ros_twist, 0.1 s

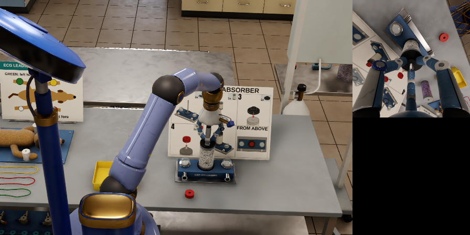R 470 -296 176, 0 0 -100, -36 93 0, 23, tips 0 -19 146, 18 10 146, -18 10 146. Base. Camera -1065 -146 1391, 81 -1 -59, 1 -100 3

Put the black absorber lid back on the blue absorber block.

twist: {linear: {x: 0.000, y: 0.000, z: -0.010}, angular: {x: 0.00, y: 0.00, z: 0.00}}
gripper: {position: 0.024}
thumb: {thumb_x: 0.000, thumb_y: -0.022, thumb_z: 0.010}
index: {index_x: 0.027, index_y: 0.016, index_z: 0.011}
middle: {middle_x: -0.027, middle_y: 0.020, middle_z: 0.011}
cmd_vel: {linear: {x: 0.000, y: 0.000}, angular: {z: 0.00}}
